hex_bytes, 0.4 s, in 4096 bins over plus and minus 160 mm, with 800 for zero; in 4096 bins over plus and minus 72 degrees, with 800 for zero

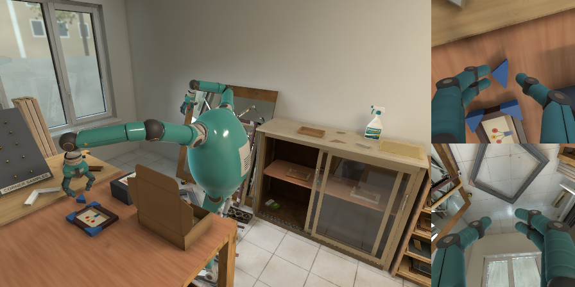R -220 510 1886, -29 93 21, -63 -2 -78, 35, tips 0 -27 146, 12 26 147, -12 26 147. L -553 584 889, -10 98 15, 79 -1 61, 38, tips 0 28 146, 12 -27 147, -12 -27 147. Base. Camera 637, 1 38 93, 100 -2 0

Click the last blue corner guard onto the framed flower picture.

800800800800800800B838008008008008008008008008007C47FE8A2800800800C1B8007D57FA80082E7F48008257FA800800800
